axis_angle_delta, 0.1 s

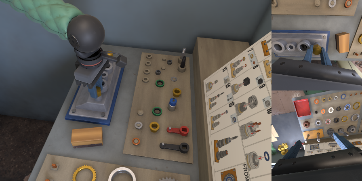R 633 -105 400, 0 0 -100, 0 100 0, 110. L 572 536 96, 0 0 -100, -29 -96 0, 25. Base. Camera 710 112 601, -2 65 -76, 100 6 2

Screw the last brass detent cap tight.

right position: -0.1 0.0 0.0
left position: -0.2 0.0 0.1; rotation: -0.49 0.84 -0.23 0.1; gripper: 4.0
